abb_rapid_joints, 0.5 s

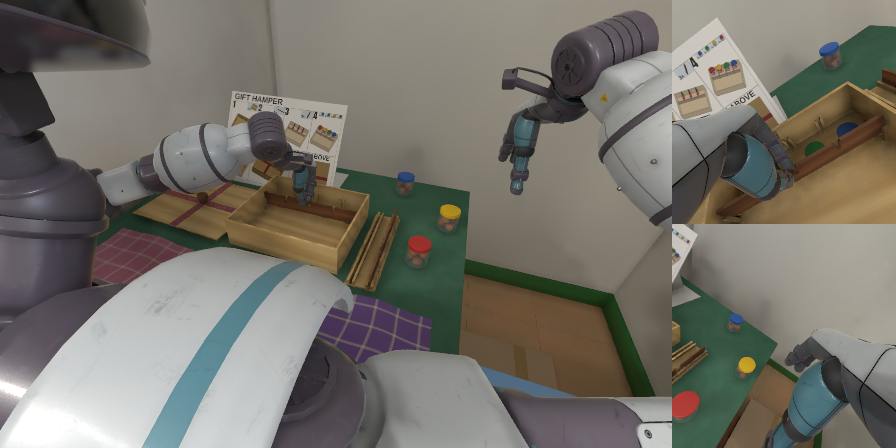R joints 101 75 -43 113 -106 85 -147, 689 -440 1080, -1 0 -100, 100 0 -1, 119, tips 21 -14 152, 30 130 154, 6 130 155. L joints 96 35 -62 111 42 -90 60, 758 42 870, -2 -2 -100, -100 8 2, 0, tips 21 -49 153, 30 -68 154, 7 -69 154. Torso joints 338. Base. Camera 28 -269 1376, 77 23 -60, 29 -96 1
T_ROB_R: MoveAbsJ [101.3,75.1,-43.2,112.6,-105.8,85.0,-147.5], vmax, fine, tool0;
T_ROB_R: g_MoveTo 119.0;
T_ROB_R: Set_thumb [21.3,-13.6,151.9];
T_ROB_R: Set_index [30.0,129.6,153.6];
T_ROB_R: Set_middle [5.7,130.2,154.5];
T_ROB_L: MoveAbsJ [96.4,34.7,-62.5,111.3,41.5,-89.6,59.5], vmax, fine, tool0;
T_ROB_L: g_MoveTo 0.0;
T_ROB_L: Set_thumb [21.5,-48.9,152.8];
T_ROB_L: Set_index [29.9,-68.1,154.1];
T_ROB_L: Set_middle [6.5,-68.7,154.3];
Set_torso [338.2];
Set_base [0.0,0.0,0.0];

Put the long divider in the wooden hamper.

T_ROB_R: Set_thumb [21.2,-13.5,151.9];
T_ROB_L: MoveAbsJ [95.1,34.8,-62.9,111.1,40.2,-88.4,59.6], vmax, fine, tool0;
T_ROB_L: Set_thumb [24.4,-74.6,142.2];
T_ROB_L: Set_index [28.9,-52.6,147.5];
T_ROB_L: Set_middle [6.8,-59.9,149.8];
Set_base [0.1,0.0,0.0];
